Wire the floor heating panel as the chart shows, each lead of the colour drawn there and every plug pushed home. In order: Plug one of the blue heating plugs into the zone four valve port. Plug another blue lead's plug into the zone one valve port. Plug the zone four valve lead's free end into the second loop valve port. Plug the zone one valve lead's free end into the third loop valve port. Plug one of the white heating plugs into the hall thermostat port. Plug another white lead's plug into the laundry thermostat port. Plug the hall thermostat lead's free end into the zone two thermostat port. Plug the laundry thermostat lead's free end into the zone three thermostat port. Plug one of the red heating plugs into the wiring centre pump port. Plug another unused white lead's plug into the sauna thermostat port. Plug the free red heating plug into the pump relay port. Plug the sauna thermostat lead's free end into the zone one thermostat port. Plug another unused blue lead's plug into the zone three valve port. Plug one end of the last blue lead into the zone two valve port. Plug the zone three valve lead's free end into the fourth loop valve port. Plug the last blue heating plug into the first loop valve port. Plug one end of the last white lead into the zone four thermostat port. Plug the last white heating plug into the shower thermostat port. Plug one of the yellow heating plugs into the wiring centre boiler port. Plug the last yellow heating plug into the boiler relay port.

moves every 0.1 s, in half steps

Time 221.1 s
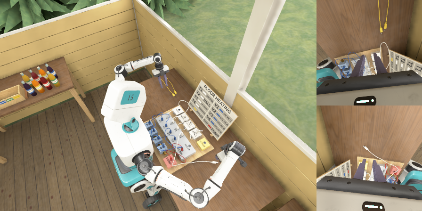C553 R572787356489597522412501453027e529743290 L490787511515596477593495536035e408737513

L545502412502546477500
L552502398503554472500e518502499
L555504393507556471500e524496498
L555502393507556469500e526496497
L555502393508556467500
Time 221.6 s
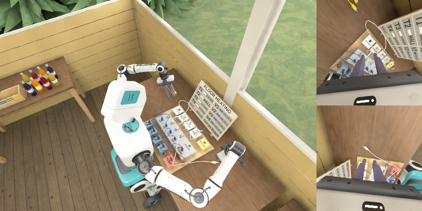C553 R572787356489597522412501453027e529743290 L504788483525593472595470487035e413737513

L555504395510554466500
L555504393510554468500
L555502393512552468500e551502491
L555502395514552465500e556498485
L555504395516552465500e560500483
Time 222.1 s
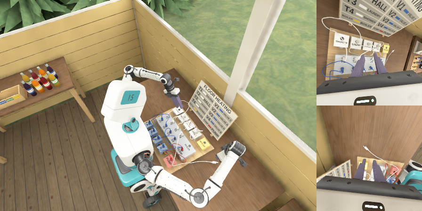C553 R572787356489597522412501453027e529743290 L519789454538587467562450440035e428738510

L555504395518550464500e566502477
R500500500 L557502392517548463500e569504472
L555502393519548462500e572502465
L555504395522546463500e571500461
L556506397523544463500e571502455
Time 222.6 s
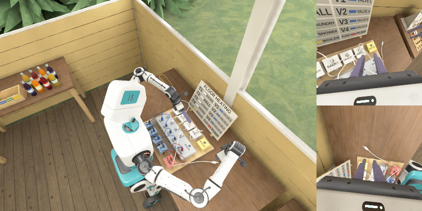C553 R572787356489597522412501453027e529743290 L535790424549579462508452412035e448738501

L555508399523544463500e569504449
L552520404522540465500e567510446
L549538409521534468500e564518442
L545558418517528471500
L543574425516524475500
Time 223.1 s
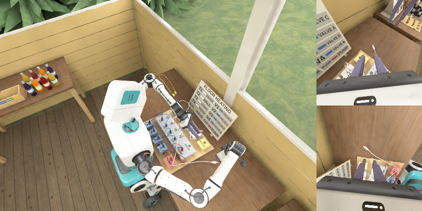C553 R572787356489597522412501453027e529743290 L548798397557570458464476410035e466742486

L540584430517522477500
L537588435515518478500
L533580444511516481500
L527568454511512485500
L521548470510508489500
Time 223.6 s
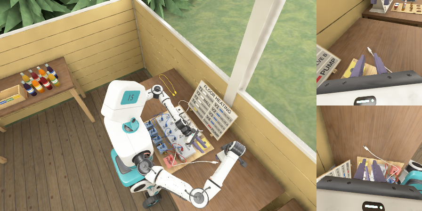C553 R572787356489597522412501453027e529743290 L557819379562565456445496417035e477756470

L514530482506504492500
L507516494
hold
L501500502500500500500
hold
hold
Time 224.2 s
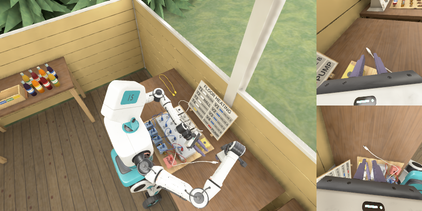C553 R572787356489597522412501453027e529743290 L559823376563564456443500418035e478759467

hold
Le497514503
Le493532506
Le489546507
Le488552503
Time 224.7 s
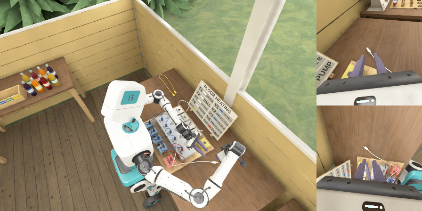C553 R572787356489597522412500453027e529743290 L559823377563564456443500418035e477765468

L503502497e487550499
L513510493
L525520483
L542534471500502500500
L550546462
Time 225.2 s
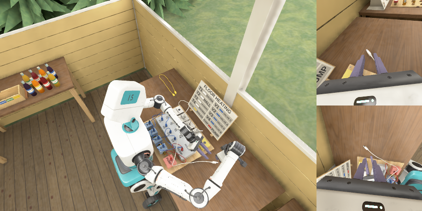C553 R572787356489597522412501453027e529743290 L566829372562564456442500419035e477773461

L551550464500502500500
L544546470
L528540480
L515532488499500498500
L507520496
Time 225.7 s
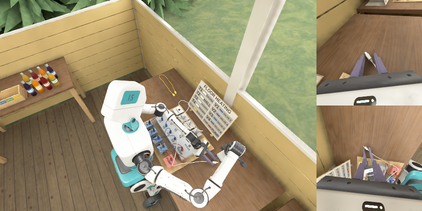C553 R572787356489597522412501453027e529743290 L575840366562564455441500419035e480777446

L504512499
L504506501
L503504503
hold
hold
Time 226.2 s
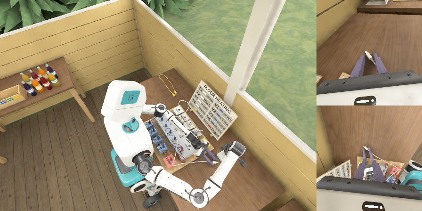C553 R572787356489597522412501453027e529743290 L575842366562564455441500419035e479778445

L500500500500500500465
hold
hold
hold
hold
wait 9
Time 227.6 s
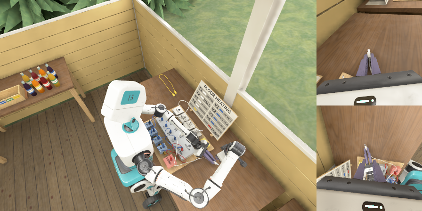C553 R572787356489597522412501453027e529743290 L575842366562564455441500419012e479778445

L500492500
L500480500498500501500
L499462504495496503500
L498448507487492507500
L493434512477486514500
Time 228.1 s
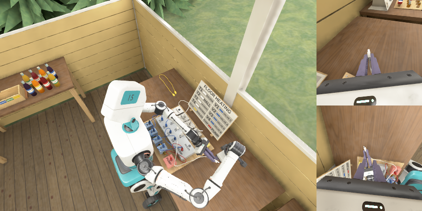C553 R572787356489597522412501453027e529743290 L575832367562563453445492417012e480775449

L492420517466480519500
L489414521457474526500
L488414526451470533500
L487414528447468536500
L487414528446468539500
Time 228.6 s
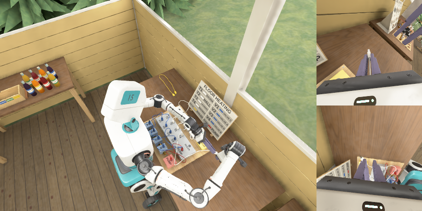C553 R572787356489597522412501453027e529743290 L571808374559557443478443421012e477772463

L487416528446470541500
L485416529446470541500
L483418531449470542500
L483424537451470544500
L478440549456468546500
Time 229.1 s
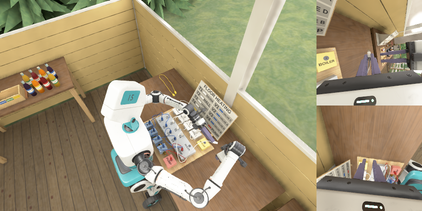C553 R572787356489597522412501453027e529743290 L567786384556550433528413459012e473771473

L470460561463466549500e474486550
L462480578471460549500
L456498592478456549500
L452510603481452548500
L449520608485448547500
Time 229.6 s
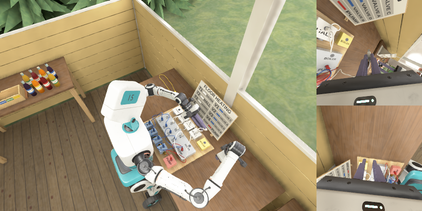C553 R572787356489597522412501453027e529743290 L555783408558560444573431502012e462768489

L448524611487444545500
L448524611486442541500
L448522612485440537500e440484548
L447524613486438535500
L447524613485436531500
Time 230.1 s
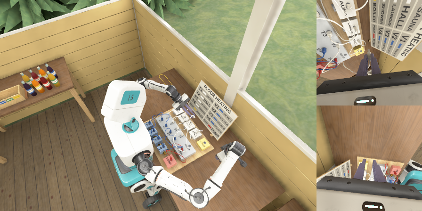C553 R572787356489597522412501453027e529743290 L540789439560574468575463554012e445765503

L448524611484434525500
L448524612485432520500
L448524611486432516500
L449524608485430512500
L452524601484430508500
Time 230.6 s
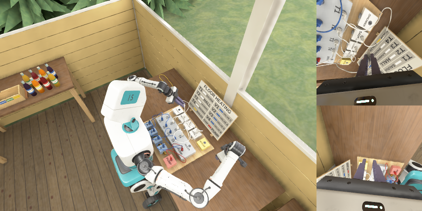C553 R572787356489597522412501453027e529743290 L525796469560580496528484595012e426765511

L460530585484430502500e451500511
L468538568487430499500
L479546547488432495500
L487554528489438490500
L495560512491450490500
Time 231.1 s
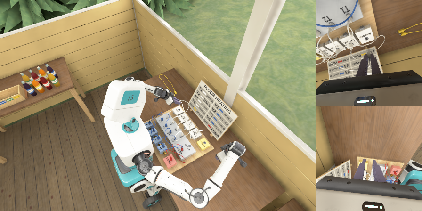C553 R572787356489597522412501453027e529743290 L518808483558578523467496594012e419769511

L499562502494464491500
L500556500497478495500
L499544498499488496500
L500532500
L500520500
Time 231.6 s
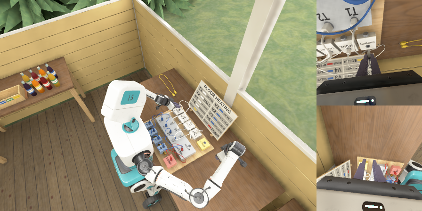C553 R572787356489597522412501453027e529743290 L518820484557576531453500588012e421777509

L499510498
hold
hold
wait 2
L500504500
L502512499
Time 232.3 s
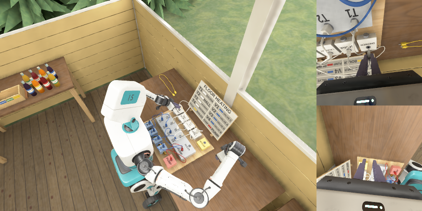C553 R572787356489597522412501453027e529743290 L518822483557576530453500588012e421778508

L502518499
L500520500
L500518500
L501514502e498498501
L500512500
